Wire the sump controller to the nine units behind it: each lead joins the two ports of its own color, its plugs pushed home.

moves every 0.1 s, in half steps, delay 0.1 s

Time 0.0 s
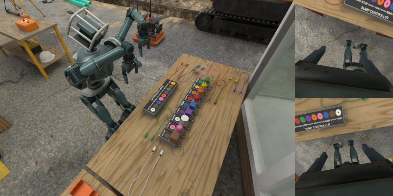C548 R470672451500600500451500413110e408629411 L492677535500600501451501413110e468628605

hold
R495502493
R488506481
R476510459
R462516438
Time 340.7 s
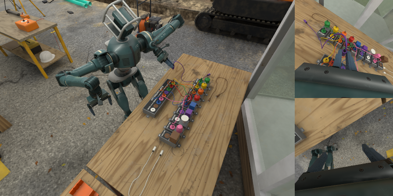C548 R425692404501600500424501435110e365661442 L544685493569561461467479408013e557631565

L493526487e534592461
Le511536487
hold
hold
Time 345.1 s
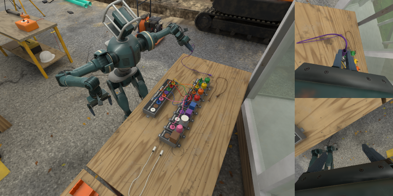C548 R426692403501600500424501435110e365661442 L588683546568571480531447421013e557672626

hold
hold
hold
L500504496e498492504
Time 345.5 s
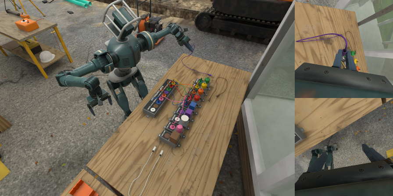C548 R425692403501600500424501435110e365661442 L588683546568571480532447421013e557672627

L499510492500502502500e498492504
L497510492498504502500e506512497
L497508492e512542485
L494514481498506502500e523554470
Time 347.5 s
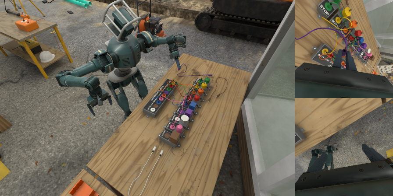C548 R426692403501600500424501435110e365661442 L556694500530579446492446416013e573683590

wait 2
L500500500
hold
L496500498500502498500
L489500491502506496500
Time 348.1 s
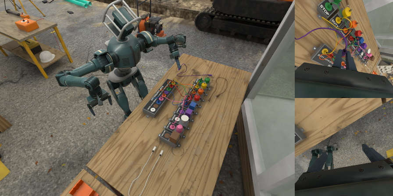C548 R426692403501600500424501435110e365661442 L557694500530579446492446416013e573683590

L480498484507510495500e505486472
L472498477509512491500e506474462
L467496472511516487500e505462452
L459496470514520483500e502454446
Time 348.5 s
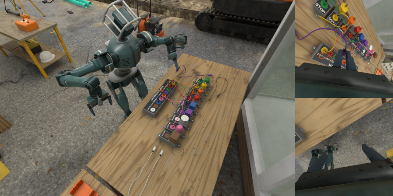C548 R426692403501600500424501435110e365661442 L552693496530580448483451415013e574680584

L455498467514522479500e498444443
L455500469514522477500e490436441
L457500471517520474500e488426444
L464498476515520471500e477416449
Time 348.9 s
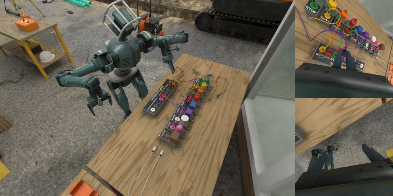C548 R426692403501600500424501435110e365661442 L542693489536580452462466414013e573668572

L474498483515516471500e474416461
L485498488515512473500e469422469
L497498494513508475500e468426479
L504496498510506477500e467432489
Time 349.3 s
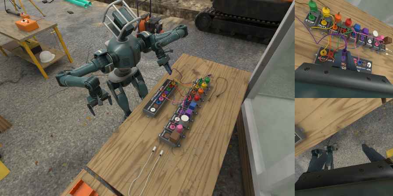C548 R426692403501600500424501435110e365661442 L537693486548576457447486416013e567650562

L510494503508504481500e470442497
L512494503506500484500e476456500
L512494503505498488500e480468498
L508496503e488482501
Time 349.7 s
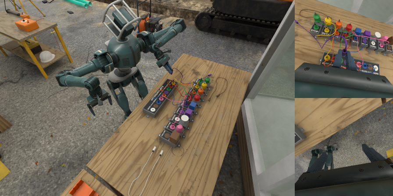C548 R426692403501600500424501435110e365661442 L539693486558571460445498417013e561638561

Le496492502
L502500500500500500500
hold
hold
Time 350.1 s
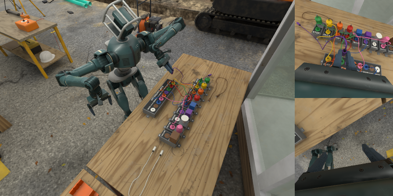C548 R426692403501600500424501435110e365661442 L540692487559571461445500417013e560635561

hold
L495512493500500498500
L487526487500500496500
L480548476499500494500
L475570467495500491500
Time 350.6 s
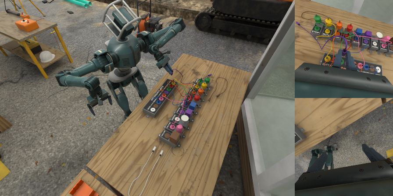C548 R426692404501600500424501435110e365661442 L539694486559570461445500417013e559636558

L471590465493500489500e475534409
L473600471493500487500e471544407
L480594482495502489500e478550425
L489582493495502493500e483548446
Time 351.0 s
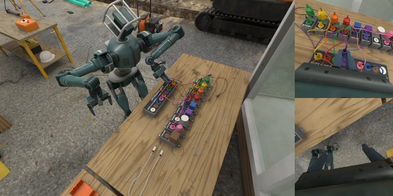C548 R426692403501600500424501435110e365661442 L533714479564564458445501416013e554643539

L494556499496500498500
L498532502
L500514502
hold
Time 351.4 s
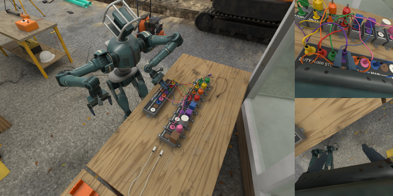C548 R426692403501600500424501435110e365661442 L531727478566561456445500417013e552651531

hold
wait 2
L492502497
L486506495
L486508495
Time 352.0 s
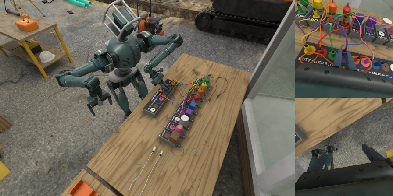C548 R426692403501600500424501435110e365661442 L530727478566562456445500417013e551652530

L492510497
hold
hold
hold
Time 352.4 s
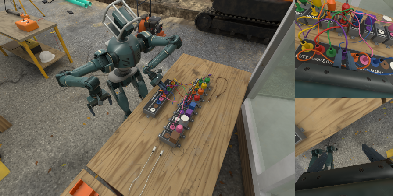C548 R426692403501600500424501435110e365661442 L528729477566562457445500417013e550653528

L495498512
L490498521498500500500
L492502517
L498506504
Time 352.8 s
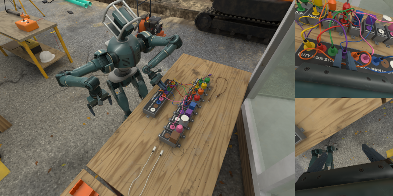C548 R426692403501600500424501435110e365661442 L527729479565562456445500417013e550653528

L505506486
L509504475
L511502469e494498495
L509498473
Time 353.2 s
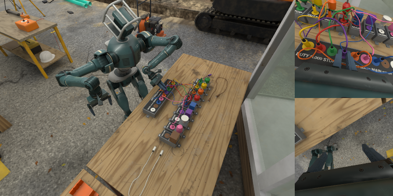C548 R426692403501600500424501435110e365661442 L528730477566561456445500417013e550654528

L503494490
L497494508
L494498516
L494502516
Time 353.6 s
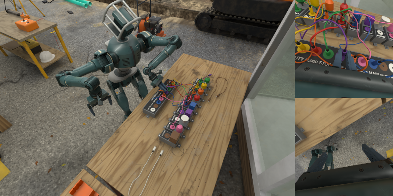C548 R426692403501600500424501435110e365661442 L529729475566561456445500417013e550653527

L497504510
L500502504
hold
hold
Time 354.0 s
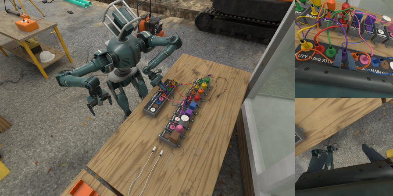C548 R426692403501600500424501435110e365661442 L528729477566561456445500417013e550654528

hold
L500506500
L500512500
L500514500
L500518500
L500524502
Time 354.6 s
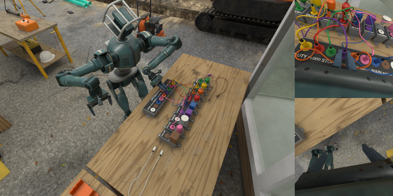C548 R425692404501600500424501435110e365661442 L528730477566560456445499417013e550655527

L500528502
L500526502
L502530500
L502532502506502505500
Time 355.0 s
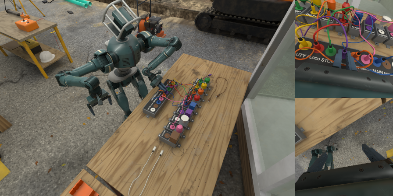C548 R425692404501600500424501435110e365661442 L528732477567559455445499417014e549656526

L500530502
hold
hold
hold
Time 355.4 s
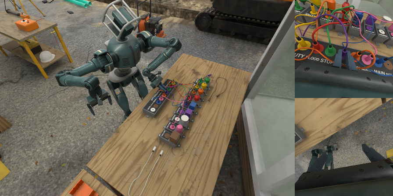C548 R425692404501600500424501435110e365661442 L529733477568558454445499417013e549657525

L496520504
L496510504
L496504504
L496498502
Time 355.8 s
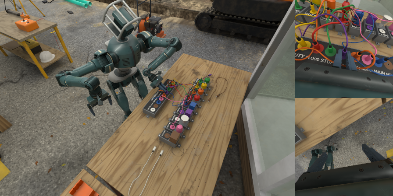C548 R426692403501600500424501435110e365661442 L529733477567559455445499417013e550657526

hold
hold
L500500500500500500500
hold
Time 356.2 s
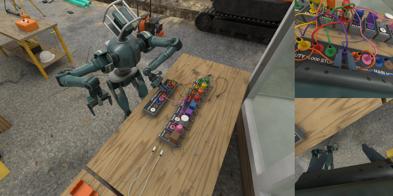C548 R426692403501600500424501435110e365661442 L529733477566561456444500417013e550657527

hold
hold
L500500500500500500512
hold
hold
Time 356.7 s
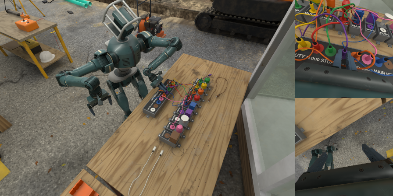C548 R426692403501600500424501435110e365661442 L529733477566561456444500417018e550657527

hold
L498500502
L493488505502502500500
L489474507506504501500
L485450511512508499500
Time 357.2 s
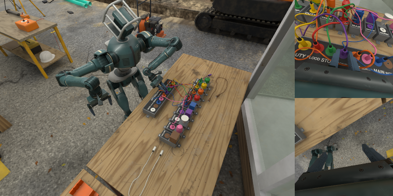C548 R426692403501600500424501435110e365661442 L528733477566561456444500417025e550656527

L478430514522516496500e495442526
L484420516533524495500e500430542
L498420520541530496500e508432559
L523434529543532496500
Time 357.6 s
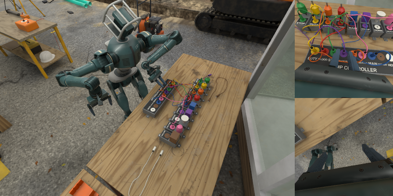C548 R425692403501600500424501435110e365661442 L525718480562566458435515426025e550645533

L548454537545534495500
L570472543545534495500
L583486549545534495500
L589494549545534493500e535502594
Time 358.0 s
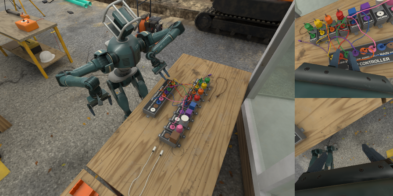C548 R426692403501600500424501435110e365661442 L534707487557575467421539452025e557637552

L589498549545534493500e525506585
L589502551545534493500e520512576
L591508552547534493500e517516568
L591510550545534493500e514518560
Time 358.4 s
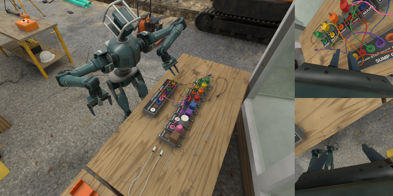C548 R426692403501600500424501435110e365661442 L554706498555581479416554489025e564639571

L589510549545534493500e515528554
L591510552545536493500e517540550
L591512552545536495500e517548546
L591512552545534493500e512540539
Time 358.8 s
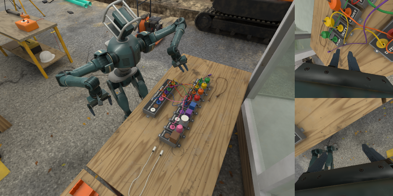C548 R426692403501600500424501435110e365661442 L575708509556582492422556528025e567646584

L589512549545534493500e507532531
L588514547545534493500e507532529
L586520547545534493500e507534525
L582534545545536493500e506536517
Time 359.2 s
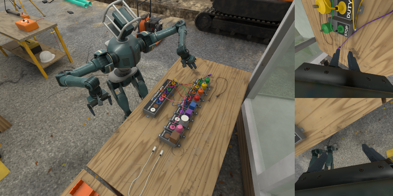C548 R426692403501600500424501435110e365661442 L595711519561579505437544564025e569654591

L576548542545536493500e507542513
L571560537543534492500e507544509
L565568535543534492500e508544505
L557566532537530492500e506542503
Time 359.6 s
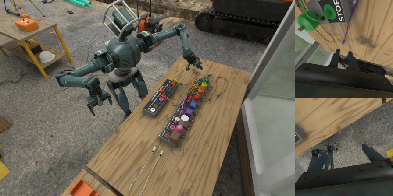C548 R426692403501600500424501435110e365661442 L612720528568572514459522588025e571662594

L549556527531524493500e504534504
L534540520521516496500e502522502
L521524510510508499500e502514500
L510512505504504498500e500504500
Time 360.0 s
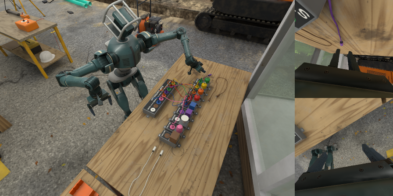C548 R426692403501600500424501435110e366661442 L622733534574565517476501597025e572670595

hold
hold
hold
L512508499500500500506
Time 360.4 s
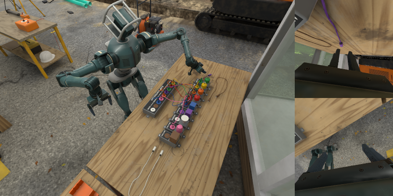C548 R426692403501600500424501435110e366662442 L624734534575564517478499598025e572670595

L526516501e502520498
L546526501500504500500
L558534502498504500500
L556536502498504500500
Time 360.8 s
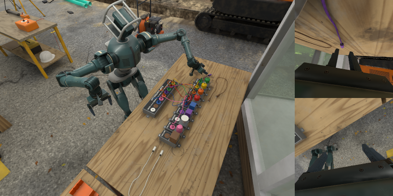C548 R426692403501600500424501435110e366662442 L629738534575564517479499598031e572673594

L544534503
L528526503
L514518501
L506510501
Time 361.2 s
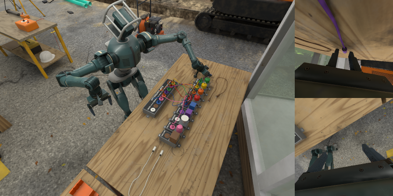C548 R426692403501600500424501435110e366662442 L639745535575565515480500598031e573676591

hold
hold
hold
L500500500500502500469
L500502500
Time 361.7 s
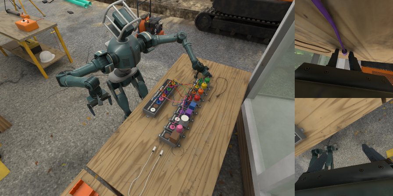C548 R426692403501600500424501435110e366662442 L639746535575565515481500598031e573677590

L500504500500500500500
hold
hold
hold
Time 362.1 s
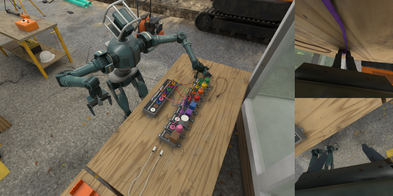C548 R426692403501600500424501435110e366662442 L640746535575565514481500598014e573677590

hold
L498486500498498500500
L496466500494496499500
L494432503486492499500
L487404507478486496500
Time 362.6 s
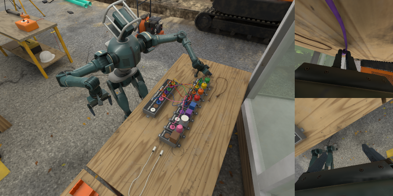C548 R426692403501600500424501435110e366662442 L639741535575565514479503598014e573676592

L481384512472480495500e485468553
L474376515466476495500
L465382512462474494500
L455396503462474496500
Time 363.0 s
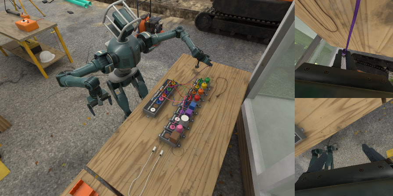C548 R426692403501600500424501435110e366662442 L635719537576565511467523592014e570670603

L439426484462478500500
L420458462464480502500
L404490440463482506500
L391512424463486510500e509484467
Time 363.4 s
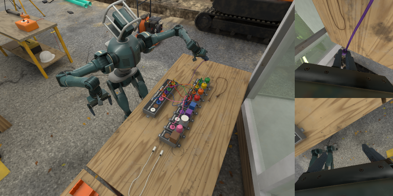C548 R426692403501600500424501435110e366662442 L620701533574567503452550572014e568669607

L386520418463486512500
L388518416461484512500
L393516409460484514500
L400510401460484516500
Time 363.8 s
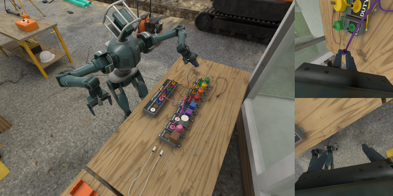C548 R426692403501600500424501435110e366662442 L595705516568573490440563549014e570666598

L406506394460482516500e509482408
L411502388458480518500e504484404
L413498387458478520500e497492397
L415498387460476520500e491500394
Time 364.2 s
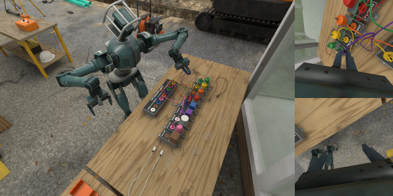C548 R426692403501600500424501435110e366662442 L577706496561576478428565524014e572663579

L415498387460474520500e483502394
L415498387462474520500
L415498387462474522500
L419498387464472522500
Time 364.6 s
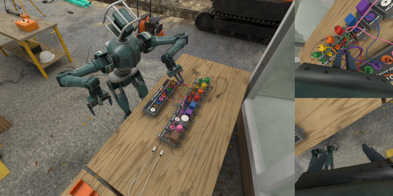C548 R426692403501600500424501435110e366662442 L555706468552577465415552488014e569663555

L433500391466468523500e453512407
L455506393466466521500
L491514396468460519500
L524524404472456519500
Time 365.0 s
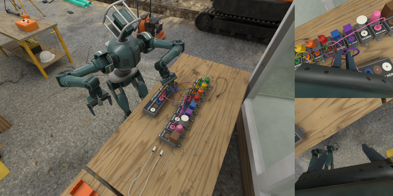C548 R426692403501600500424501435110e366662442 L542706448548577458414533460014e559667534

L543542416474454517500
L547558430474454515500
L539570454479460512500
L527574475485468511500e476542479
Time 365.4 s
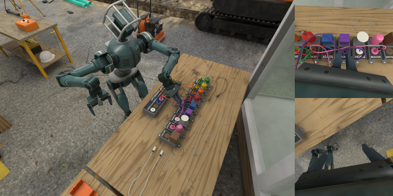C548 R426692403501600500424501435110e366662442 L549717428551576461433508427014e549675522

L515560488489480507500e485528486
L509538495494488503500
L504518500
hold
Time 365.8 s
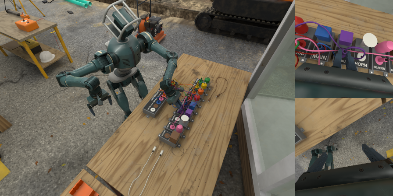C548 R426692403501600500424501435110e366662442 L551728425553577463443499418014e545682518

hold
hold
L502504500
L504508498
L506512497502500498500
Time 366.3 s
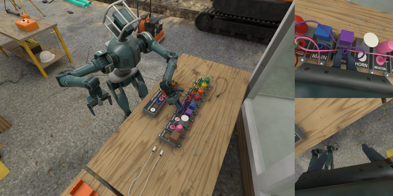C548 R426692403501600500424501435110e366662442 L552728425553577463443499418014e545683518

L504510496
L502506498
hold
hold
